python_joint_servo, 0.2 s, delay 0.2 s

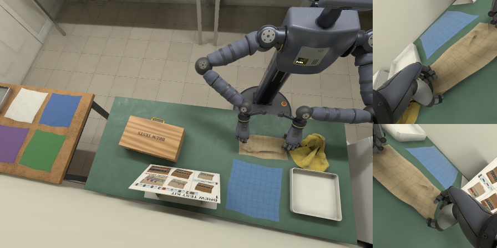R joints 59 66 -88 121 29 -54 67, 476 -248 826, 2 0 -100, 99 13 1, 28, tips 15 17 124, 15 76 125, 6 44 74, -10 40 66, -21 39 60. L joints 62 21 -91 109 24 -85 86, 476 -10 825, 1 0 -100, -100 9 -1, 44, tips 15 -17 124, 21 -76 125, 4 -77 125, -13 -77 121, -28 -79 109. Torso joints 688. Base. Camera 843 -423 1960, -33 -15 -93, -16 98 -10
right.servo_j([1.038, 1.155, -1.544, 2.116, 0.506, -0.947, 1.174])
right.gripper.move(0.028)
right.move_thumb(0.015, 0.017, 0.124)
right.move_index(0.015, 0.076, 0.125)
right.move_middle(0.006, 0.044, 0.074)
right.move_ring(-0.010, 0.040, 0.066)
right.move_little(-0.021, 0.039, 0.060)
left.servo_j([1.081, 0.363, -1.594, 1.902, 0.420, -1.479, 1.500])
left.gripper.move(0.044)
left.move_thumb(0.015, -0.017, 0.124)
left.move_index(0.021, -0.076, 0.125)
left.move_middle(0.004, -0.077, 0.125)
left.move_ring(-0.013, -0.077, 0.121)
left.move_little(-0.028, -0.079, 0.109)
torso.move(0.688)
base.move(0.000, 0.000, 0.000)

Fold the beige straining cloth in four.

right.servo_j([1.007, 1.152, -1.547, 2.118, 0.457, -0.946, 1.215])
right.move_thumb(0.015, 0.016, 0.124)
left.servo_j([1.077, 0.362, -1.618, 1.896, 0.405, -1.466, 1.520])
left.gripper.move(0.045)
left.move_index(0.021, -0.077, 0.125)
